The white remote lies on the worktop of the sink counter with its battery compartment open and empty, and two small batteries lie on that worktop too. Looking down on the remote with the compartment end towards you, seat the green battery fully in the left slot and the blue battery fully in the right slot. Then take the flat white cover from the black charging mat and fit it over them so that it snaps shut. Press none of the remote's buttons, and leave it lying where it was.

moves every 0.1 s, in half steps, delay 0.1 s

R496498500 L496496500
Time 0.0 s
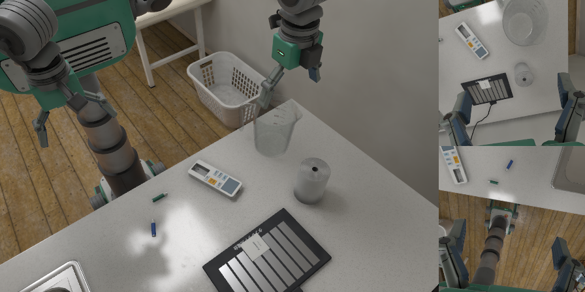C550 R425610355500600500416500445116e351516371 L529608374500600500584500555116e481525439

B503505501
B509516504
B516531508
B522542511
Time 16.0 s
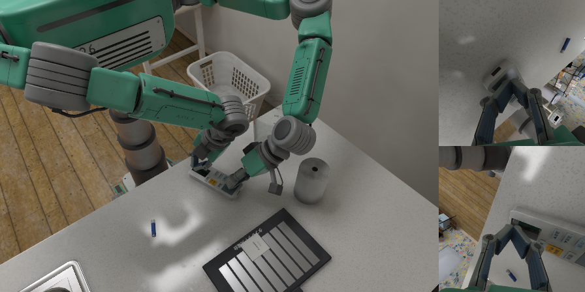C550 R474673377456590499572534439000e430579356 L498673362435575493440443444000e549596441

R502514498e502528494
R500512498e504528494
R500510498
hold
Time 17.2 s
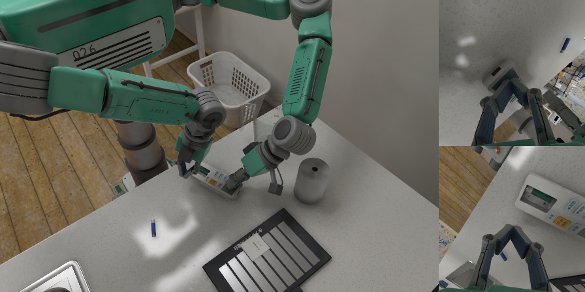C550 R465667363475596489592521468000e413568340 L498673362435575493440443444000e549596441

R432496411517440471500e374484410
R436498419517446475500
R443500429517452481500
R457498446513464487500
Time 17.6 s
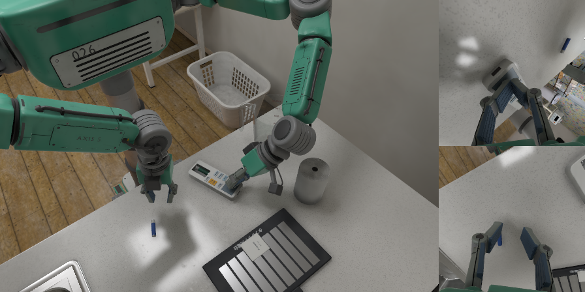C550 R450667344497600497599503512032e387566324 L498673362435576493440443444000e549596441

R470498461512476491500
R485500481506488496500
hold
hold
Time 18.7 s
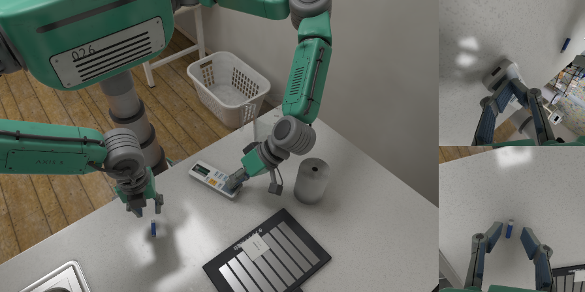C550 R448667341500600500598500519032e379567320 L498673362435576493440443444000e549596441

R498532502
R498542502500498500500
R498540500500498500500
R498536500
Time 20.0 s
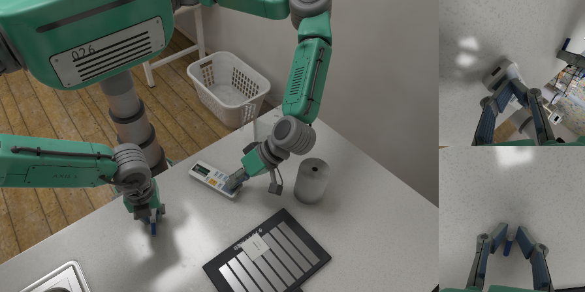C550 R448679341500600500598500521011e383574319 L498673362435576493440443444000e549596441

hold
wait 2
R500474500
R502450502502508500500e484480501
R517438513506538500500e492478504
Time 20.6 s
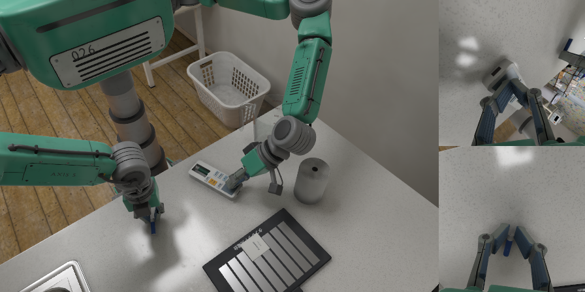C550 R448672342500600501599500516012e381572319 L498673362435576493440443444000e549596441

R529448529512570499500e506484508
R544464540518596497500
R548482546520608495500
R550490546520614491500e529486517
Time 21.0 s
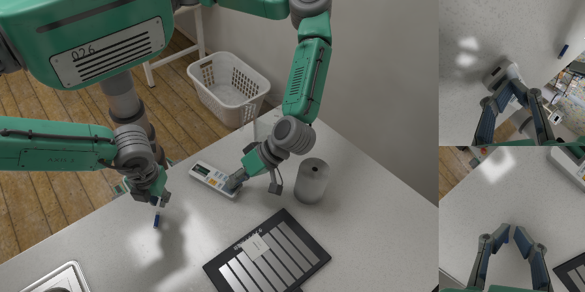C550 R457666350507599511586499450010e384568322 L498673362435576493440443444000e549596441

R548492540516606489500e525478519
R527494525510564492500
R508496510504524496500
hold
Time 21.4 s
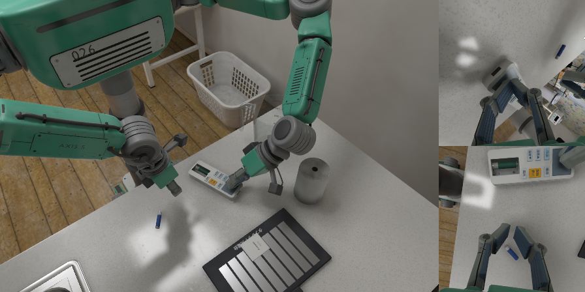C550 R462665355516598512561499420010e388564325 L498673362435575493440443444000e549596441

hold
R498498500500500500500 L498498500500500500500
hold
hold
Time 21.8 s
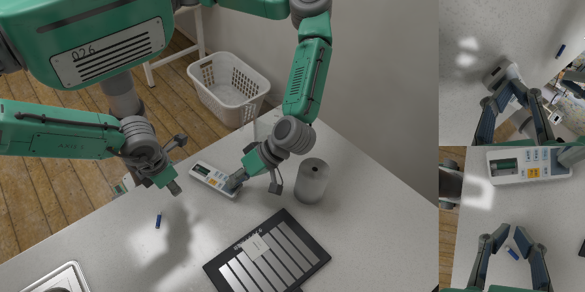C550 R462665354516598512560500420010e388564325 L498673362435575493440443444000e549596441

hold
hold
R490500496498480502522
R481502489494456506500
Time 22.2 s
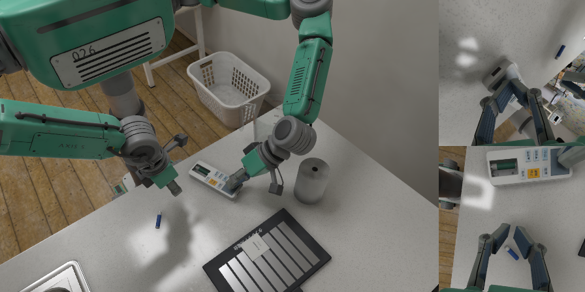C550 R461665354514598512567500426010e387564325 L498673362435575493440443444000e549596441

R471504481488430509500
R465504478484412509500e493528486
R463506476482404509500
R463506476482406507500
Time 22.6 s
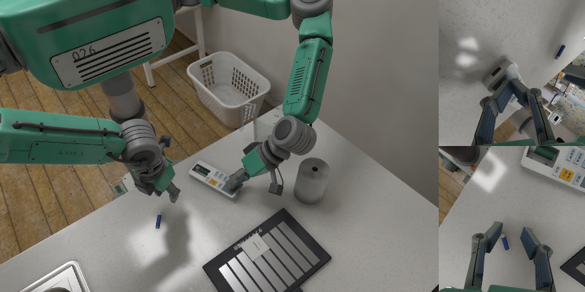C550 R456667350503600507595499470032e386568322 L498673362435575493440443444000e549596441

R471504481486424503500
R479500487490448500500
R488500493494472500500
hold
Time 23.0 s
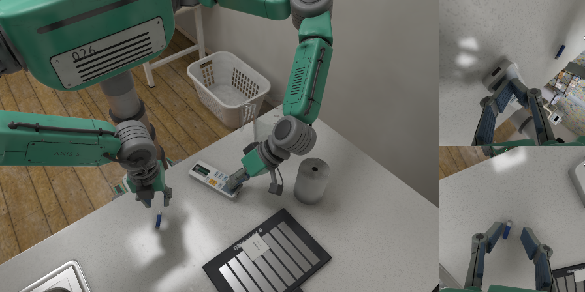C550 R452668346500600500599500512032e384567322 L498673362435575493440443444000e549596441

R498498502
hold
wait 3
R496498502e500510496
Re500510496
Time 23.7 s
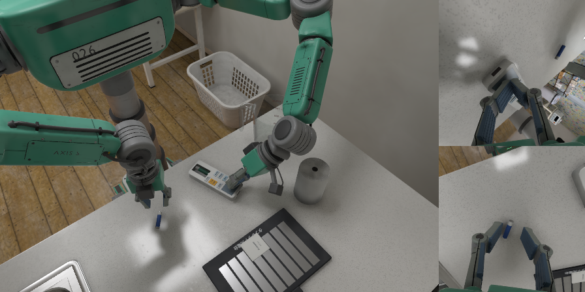C550 R452667347500600500599500511032e384567322 L498673362435575493440443444000e549596441

hold
hold
R498512502500508500500
R498528502500516500500
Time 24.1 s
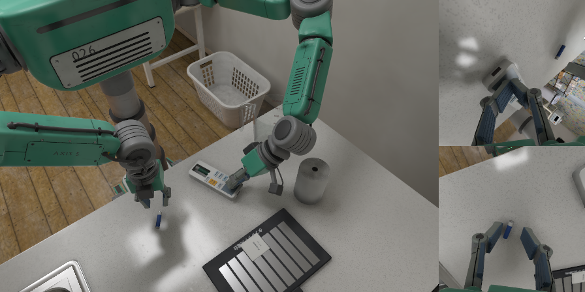C550 R451668347500600500599500511032e385568322 L498673362435575493440443444000e549596441

R498538502500518500500
R498538500500516500500
R498534500e512528495
R498526502e508526496
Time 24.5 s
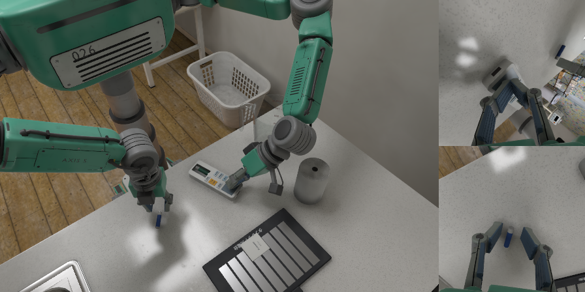C550 R451676347500600500600500499032e388572322 L498673362435575493440443444000e549596441

R496514502
hold
R498496500
R498496500500500498478
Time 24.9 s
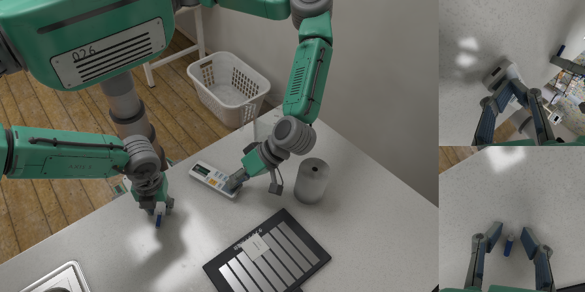C550 R451679347500600500600500499032e388573322 L498673362435575493440443444000e549596441

hold
R498498500
hold
hold
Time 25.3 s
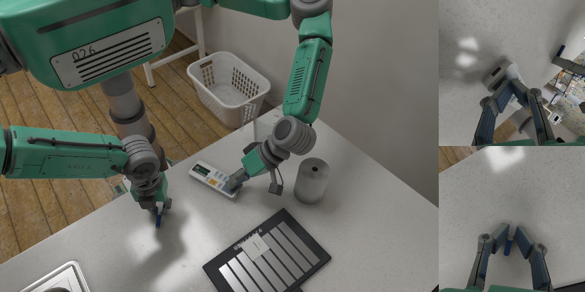C550 R451678347500600500600500499011e388573322 L498673362435575493440443444000e549596441

R498498502500500500497
hold
hold
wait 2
R498476500
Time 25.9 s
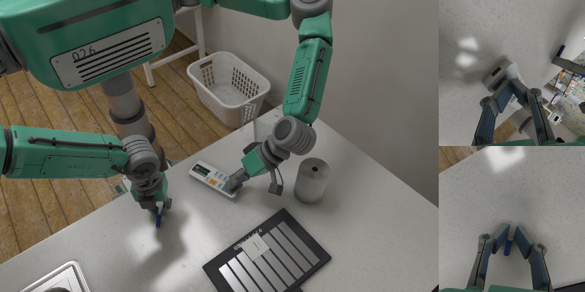C550 R451679347500600500600500499011e388573322 L498673362435575493440443444000e549596441

R500454502500506500500
R511440512506530500500
R523442525512558497500e496482504
R536458532516584495500e506490506
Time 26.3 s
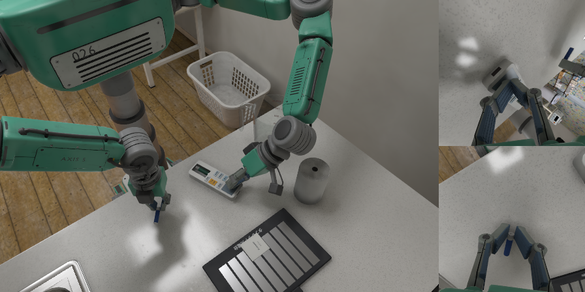C550 R453670348501600503599500485011e386568323 L498673362435575493440443444000e549596441

R542478536518600491500e514492509
R544490538518606489500e521486515
R544490538515606485500e527474525
R544490536511598483500e542450546
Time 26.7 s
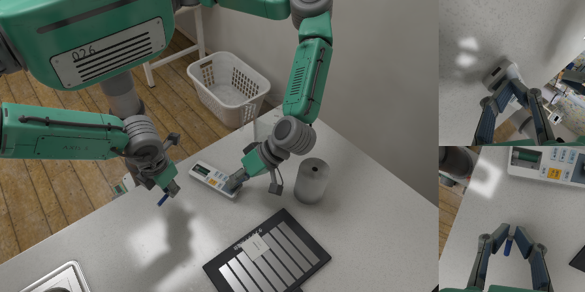C550 R463665357515598510558500419011e390563326 L498673362435575493440443444000e549596441

R540490534507592484500e553436566
R533490530505584484500
R529492527503576484500
R527492523501570486500e567444605
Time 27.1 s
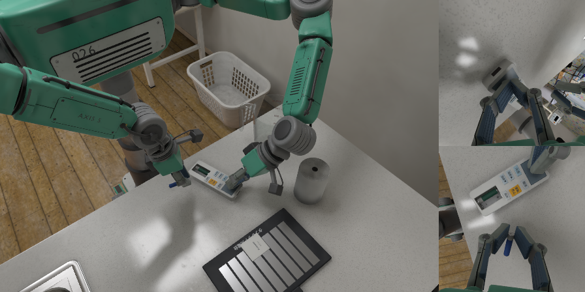C550 R470664362528596502508500400011e402548344 L498673362435575493440443444000e549596441

R527492523499568486500e560466593
R527496525497570486500e542500548
R529498525495570486500e537522522
R527506523498552490500e534536506
